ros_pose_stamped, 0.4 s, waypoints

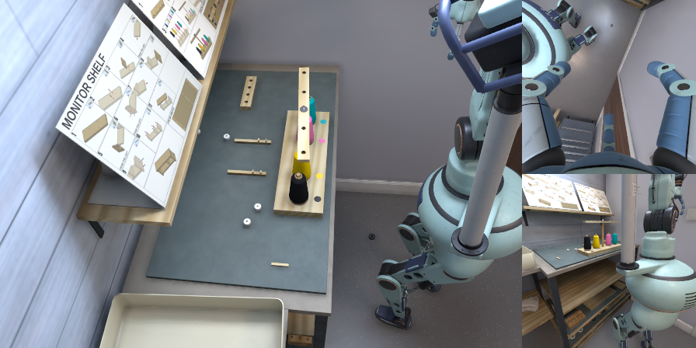R 151 -287 1188, -1 0 -100, 19 -98 0, 119, tips 0 -68 147, 59 34 147, -59 34 147. Base. Camera 10 954 2053, 36 -49 -79, -86 -51 -8
pose: {position: {x: 0.1508, y: -0.2873, z: 1.1878}, orientation: {x: -0.995, y: -0.098, z: 0.003, w: 0.002}}
gripper: {position: 0.1193}
thumb: {thumb_x: 0.0000, thumb_y: -0.0676, thumb_z: 0.1466}
index: {index_x: 0.0586, index_y: 0.0336, index_z: 0.1466}
middle: {middle_x: -0.0588, middle_y: 0.0336, middle_z: 0.1467}
base: {forward: 0.0000, left: 0.0000, turn_left: 0.000}

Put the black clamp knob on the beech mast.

pose: {position: {x: 0.1508, y: -0.2874, z: 1.1878}, orientation: {x: -0.995, y: -0.098, z: 0.004, w: 0.001}}
gripper: {position: 0.1198}
thumb: {thumb_x: 0.0000, thumb_y: -0.0678, thumb_z: 0.1465}
index: {index_x: 0.0589, index_y: 0.0337, index_z: 0.1466}
middle: {middle_x: -0.0592, middle_y: 0.0337, middle_z: 0.1467}
base: {forward: -0.0326, left: -0.0411, turn_left: -0.240}
